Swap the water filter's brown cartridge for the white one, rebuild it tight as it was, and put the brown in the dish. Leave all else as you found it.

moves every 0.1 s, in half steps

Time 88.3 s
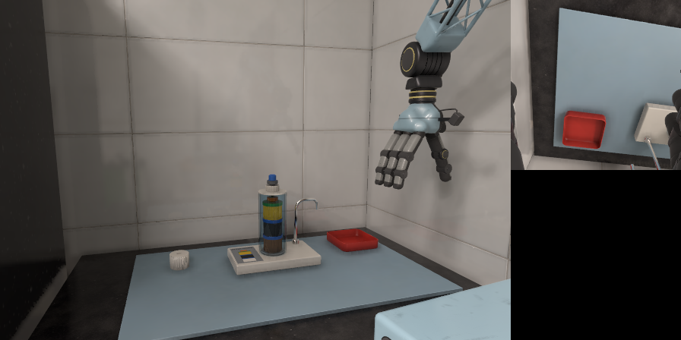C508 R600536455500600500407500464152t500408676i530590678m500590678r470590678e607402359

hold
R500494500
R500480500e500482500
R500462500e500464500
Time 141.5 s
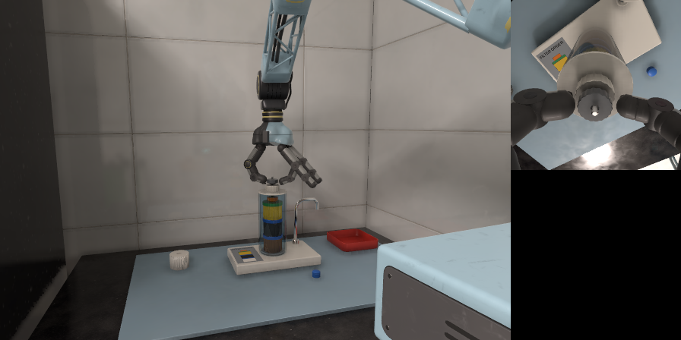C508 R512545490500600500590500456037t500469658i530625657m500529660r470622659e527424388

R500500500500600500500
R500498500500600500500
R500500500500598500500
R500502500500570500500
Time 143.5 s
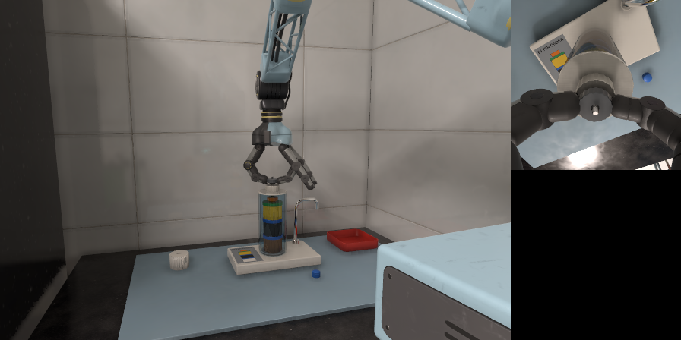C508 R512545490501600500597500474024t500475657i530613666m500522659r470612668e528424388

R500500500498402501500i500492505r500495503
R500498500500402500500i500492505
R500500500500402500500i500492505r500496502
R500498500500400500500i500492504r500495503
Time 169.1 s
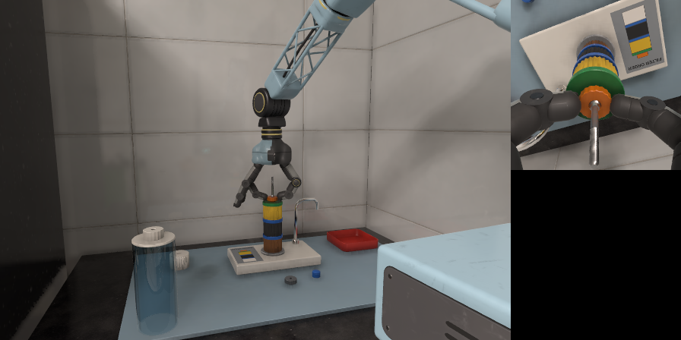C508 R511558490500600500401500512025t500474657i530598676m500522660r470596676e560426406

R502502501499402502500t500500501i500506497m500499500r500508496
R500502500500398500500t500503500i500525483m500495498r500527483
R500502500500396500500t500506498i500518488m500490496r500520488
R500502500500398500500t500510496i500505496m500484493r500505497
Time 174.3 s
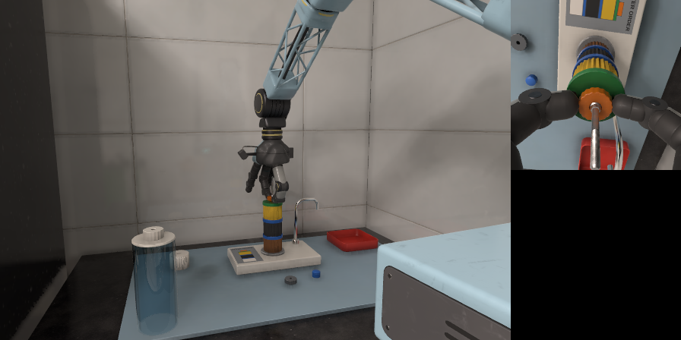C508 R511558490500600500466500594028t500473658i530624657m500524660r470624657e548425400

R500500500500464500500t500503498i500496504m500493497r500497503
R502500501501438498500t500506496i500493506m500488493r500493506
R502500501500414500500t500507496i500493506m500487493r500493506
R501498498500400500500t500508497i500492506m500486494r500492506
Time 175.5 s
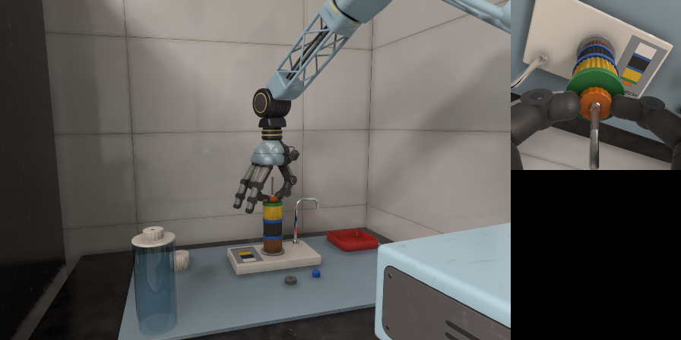C508 R511558490500600501418501443024t500475657i530600674m500522659r470601674e568428409

R500500500500398500500
R502500501498400499500i500496501m500488495r500499500
R500500500498400499500i500497501
R499500502500402500500t500506497
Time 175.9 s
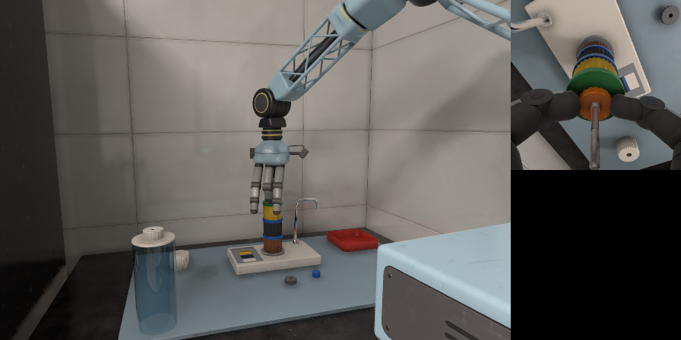C508 R512558490500600500484500401024t500475657i530595676m500522660r470598675e576431413

R500500500499402502500r500498500e542522520
R500500500499402502500
R500500500500400500500r500497501
R500500500500416500500
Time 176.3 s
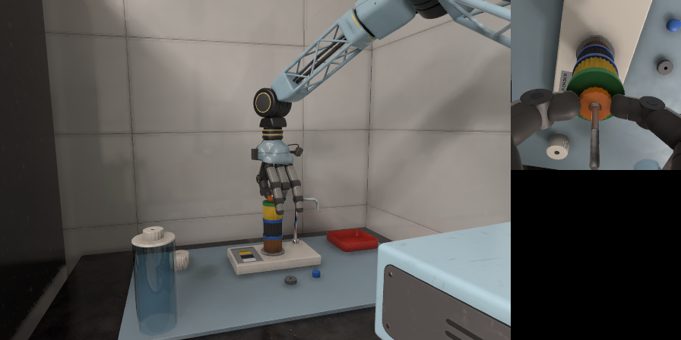C508 R512558490500600500550500413024t500474657i530594676m500522660r470595676e583435416

R500500500500452500500
R500500500500484500500
hold
hold
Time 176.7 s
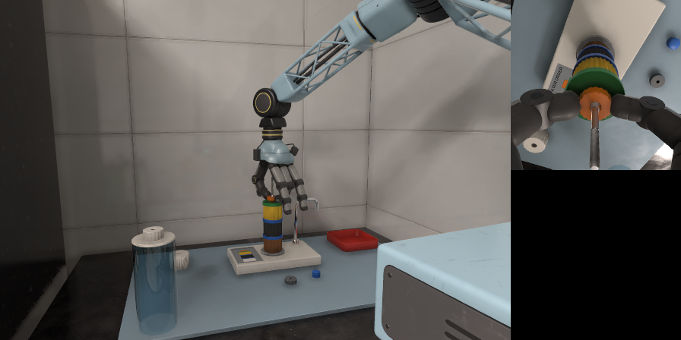C508 R512558490500600500561500421024t500474657i530594676m500522660r470594676e585437417

Rt500504499m500493497
R498500499500504500500t500501500m500498500
R498500499500506500500t500499500m500501500
R500500500500510500500
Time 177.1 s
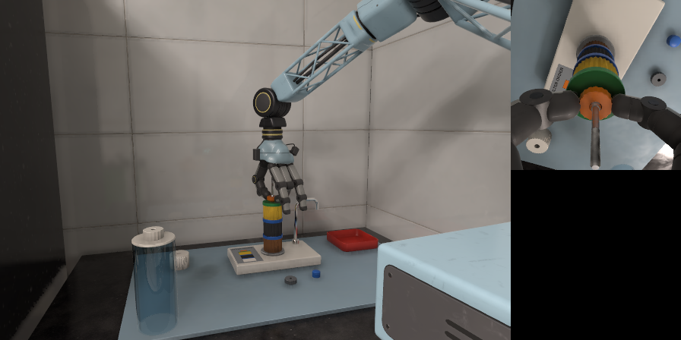C508 R512558490500600500559500419027t500473657i530594676m500524660r470594676e585437417

R500500500500520500500t500499500
R500500500500536500500t500499500m500501500
R500500500500560500500t500495500m500504500
R500500500500584500500
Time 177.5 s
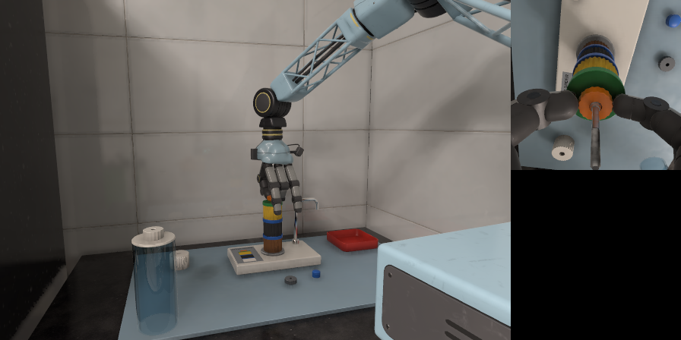C508 R512558490500600500531500405032t500471657i530594676m500526660r470594676e583435416

R500500500500596500500t500495499m500503499
R500500500500598500500t500499500i500510495r500510495
R501500498500598500500i500517491m500501500r500517491
R500500500500600500500t500501501i500517491r500517491
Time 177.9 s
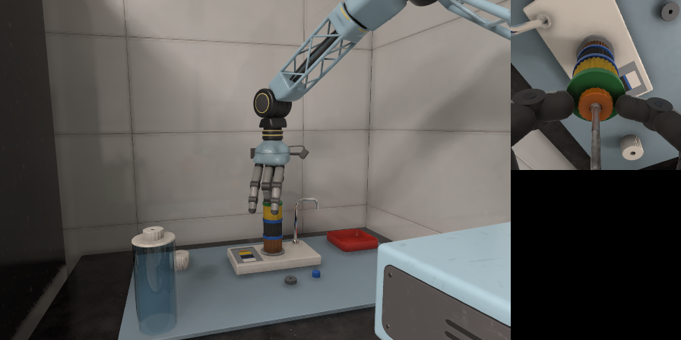C508 R512558490500600500463500407036t500469657i530606670m500528660r470606671e576431413

R500498500500602500500i500516489r500516489
R500500500500604500500i500514490r500514489
R502500501501604498500i500511491r500511491
R501498498501602498500i500507494
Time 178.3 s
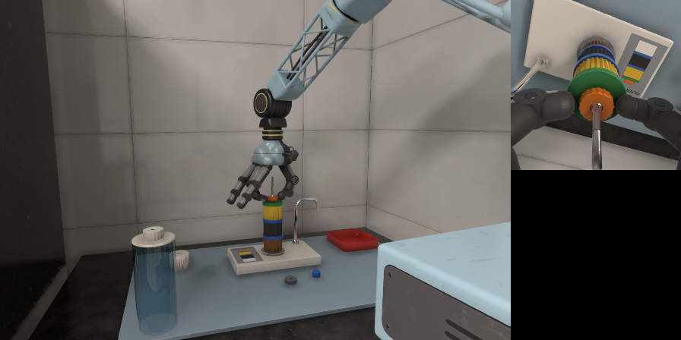C508 R512558490500600500415500447036t500469658i530622659m500529660r470620660e568428409

R500498500500602500500i500502498r500504497
R500500500500602500500i500505496
R500500500500602500500i500505496
R501500498500602500500
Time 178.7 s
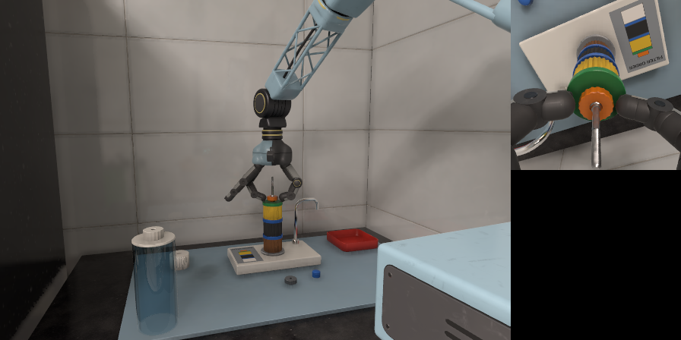C508 R512558490500600500403500525036t500469658i530624657m500529660r470625657e560426406

R501500498500602500500
R502500501500602500500
R500500500500602500500
R500500500500602500500
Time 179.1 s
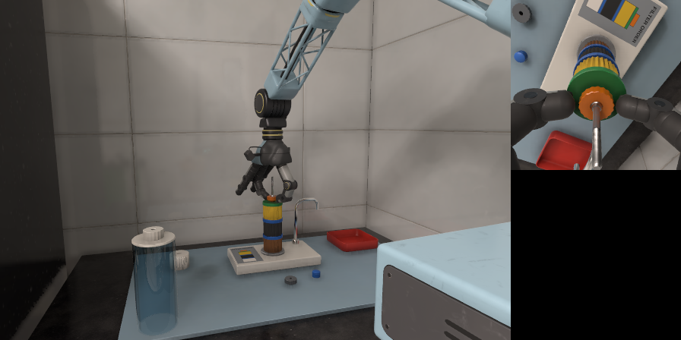C508 R512558490500600500443500582036t500469658i530623658m500529660r470625657e552425402

R500500500500584500500
R500500500500546500500
R500500500500514500500
hold
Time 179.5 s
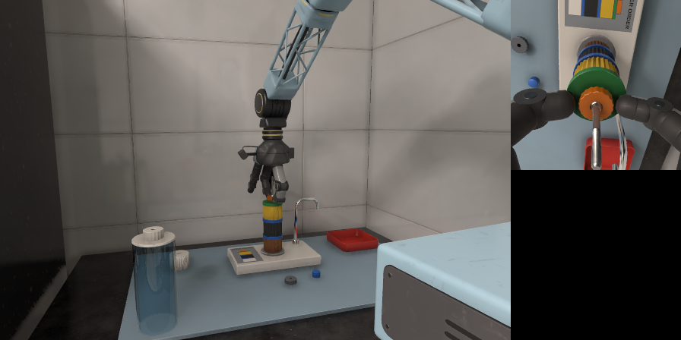C508 R512558490500600500470500595036t500469658i530623658m500529660r470625657e548425400

hold
Rt500502500m500499500
R500500500501496498500t500505500m500495500
R500500500500494500500
